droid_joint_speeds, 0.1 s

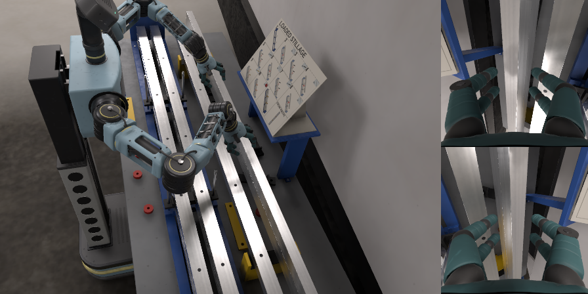R joints 82 57 -87 114 59 -73 61, 538 -208 262, 49 0 -87, 87 1 49, 53, tips 19 -35 131, 19 35 131, -19 35 131, -19 -34 131. L joints 107 55 -115 115 66 -63 69, 533 215 260, 48 1 -87, -87 -1 -48, 53, tips 19 35 131, 19 -34 131, -19 -34 131, -19 34 131. Torso joints 739. Base. Camera 136 -1065 1265, 23 64 -74, 96 -25 8

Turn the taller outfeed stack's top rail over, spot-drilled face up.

[0.13, -0.65, 0.11, -1.21, 0.87, -0.62, -0.71, 0.48, 0.000, 0.000, 0.000, 0.000, 0.000, 0.000, 0.000, 0.000, 0.000, 0.000, 0.000, 0.000, -0.16, -0.59, 0.25, -1.23, 1.22, -0.59, -1.00, 0.48, 0.000, 0.000, 0.000, 0.000, 0.000, 0.000, 0.000, 0.000, 0.000, 0.000, 0.000, 0.000, 0.000, 0.000, 0.000, 0.00]
